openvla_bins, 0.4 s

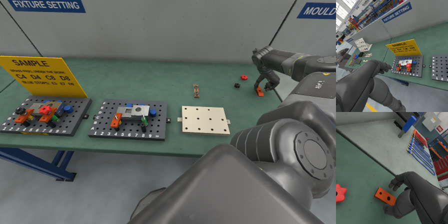R 533 -137 768, -1 62 79, 100 3 -1, 45, tips 15 17 124, 24 77 126, 6 76 125, -10 40 66, -22 39 60. L -398 -56 188, -1 62 78, 62 62 -48, 96, tips 15 12 123, 21 -106 124, 4 -106 125, -13 -107 122, -28 -104 102. Base. Head -38 51. Camera 546, 1 -62 -79

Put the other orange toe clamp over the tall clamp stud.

126 128 129 128 128 128 119 128 128 128 128 128 128 128 128 128 128 128 128 128 128 128 128 128 128 128 128 128 255 128 128 128 128 128 128 128 128 128 128 128 128 128 128 128 128 128 128 128 128
